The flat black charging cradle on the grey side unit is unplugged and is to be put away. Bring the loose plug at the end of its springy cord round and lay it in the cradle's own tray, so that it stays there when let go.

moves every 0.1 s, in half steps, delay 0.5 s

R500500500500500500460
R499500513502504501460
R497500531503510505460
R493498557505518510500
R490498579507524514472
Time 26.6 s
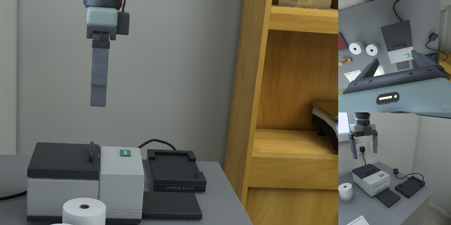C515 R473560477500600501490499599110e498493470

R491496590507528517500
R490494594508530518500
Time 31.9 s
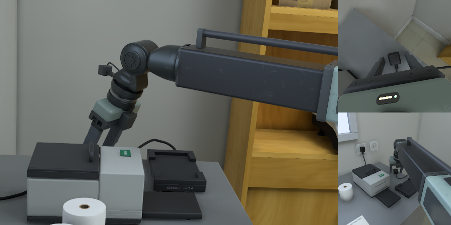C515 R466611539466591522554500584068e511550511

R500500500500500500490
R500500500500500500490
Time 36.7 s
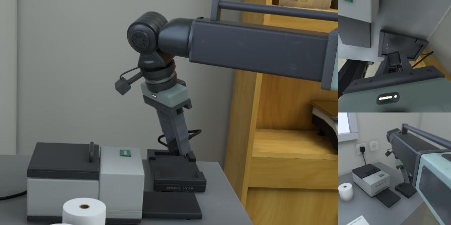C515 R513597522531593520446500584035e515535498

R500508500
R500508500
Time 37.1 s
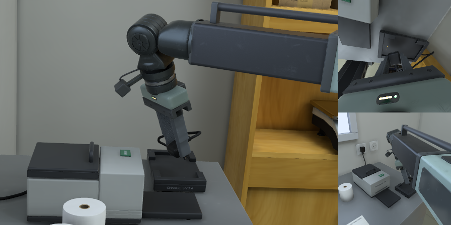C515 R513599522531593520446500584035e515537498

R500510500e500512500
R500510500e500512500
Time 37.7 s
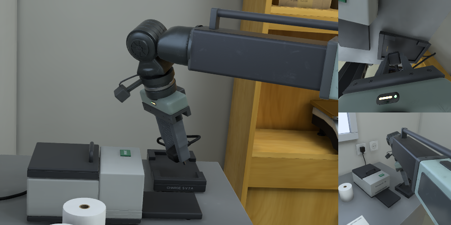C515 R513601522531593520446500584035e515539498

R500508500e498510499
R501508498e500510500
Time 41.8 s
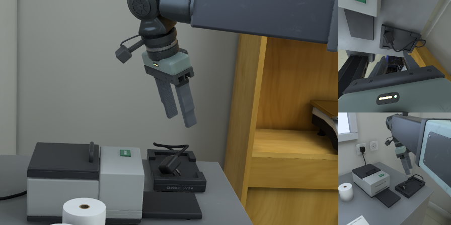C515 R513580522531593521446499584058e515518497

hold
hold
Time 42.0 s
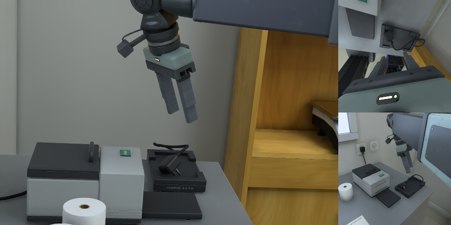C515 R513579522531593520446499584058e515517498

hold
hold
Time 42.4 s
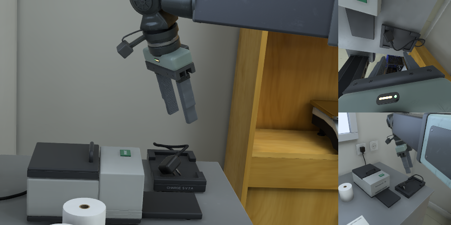C515 R513579522531593520446499584058e515517498

hold
hold
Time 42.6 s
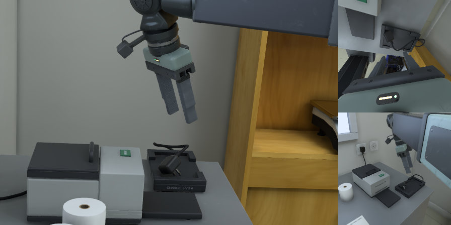C515 R513579522531593520446499584058e515517498

hold
hold
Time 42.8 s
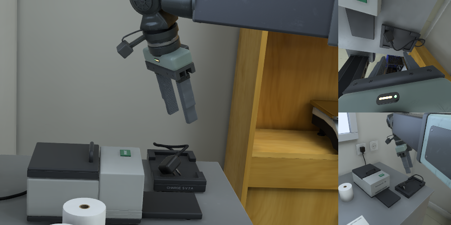C515 R513579522531593520446499584058e515517498

done
